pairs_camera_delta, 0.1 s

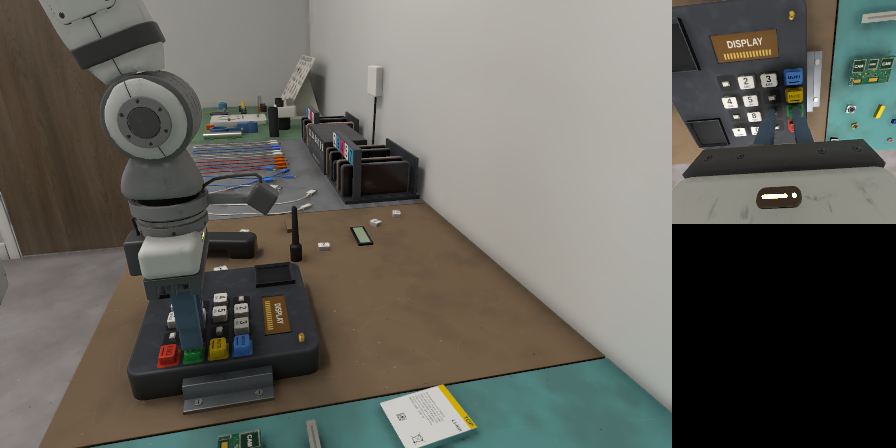R -153 111 453, 1 92 39, 21 38 -90, 23. Base. Camera 339, 0 -92 -40

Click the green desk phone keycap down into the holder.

position x=+3 y=-4 z=-1 rotation rx=+0.5 ry=-0.1 rz=+0.2 | base forward=+0 left=+0 turn_left=+0.0
